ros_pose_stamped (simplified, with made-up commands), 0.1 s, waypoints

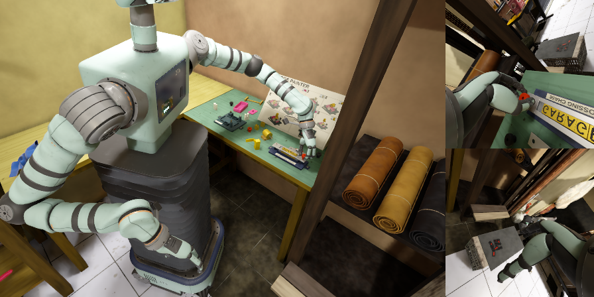R 242 -320 66, 0 0 -100, 100 0 0, 81, tips 13 -10 103, 18 89 104, 3 90 105. L 542 247 56, 0 0 -100, -57 82 0, 13, tips 26 -27 103, 22 -55 106, 3 -50 104. Base. Camera 439 -581 725, -23 73 -64, 95 30 0
right_pose: {position: {x: 0.2419, y: -0.3204, z: 0.0657}, orientation: {x: -0.707, y: -0.707, z: 0.002, w: 0.002}}
right_gripper: {position: 0.0806}
right_thumb: {thumb_x: 0.0126, thumb_y: -0.0103, thumb_z: 0.1033}
right_index: {index_x: 0.0178, index_y: 0.0890, index_z: 0.1043}
right_middle: {middle_x: 0.0034, middle_y: 0.0896, middle_z: 0.1053}
left_pose: {position: {x: 0.5416, y: 0.2469, z: 0.0562}, orientation: {x: -0.297, y: 0.955, z: 0.002, w: 0.002}}
left_gripper: {position: 0.0127}
left_thumb: {thumb_x: 0.0256, thumb_y: -0.0272, thumb_z: 0.1027}
left_index: {index_x: 0.0221, index_y: -0.0552, index_z: 0.1057}
left_middle: {middle_x: 0.0031, middle_y: -0.0498, middle_z: 0.1043}
base: {forward: 0.0000, left: 0.0000, turn_left: 0.000}

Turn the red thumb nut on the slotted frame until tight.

right_pose: {position: {x: 0.2411, y: -0.3207, z: 0.0656}, orientation: {x: -0.707, y: -0.707, z: 0.000, w: 0.001}}
left_pose: {position: {x: 0.5408, y: 0.2450, z: 0.0570}, orientation: {x: -0.296, y: 0.955, z: 0.002, w: 0.000}}
left_gripper: {position: 0.0329}
left_thumb: {thumb_x: 0.0166, thumb_y: -0.0152, thumb_z: 0.1037}
left_index: {index_x: 0.0211, index_y: -0.0652, index_z: 0.1047}
left_middle: {middle_x: 0.0041, middle_y: -0.0648, middle_z: 0.1043}
base: {forward: 0.0002, left: 0.0000, turn_left: -0.001}
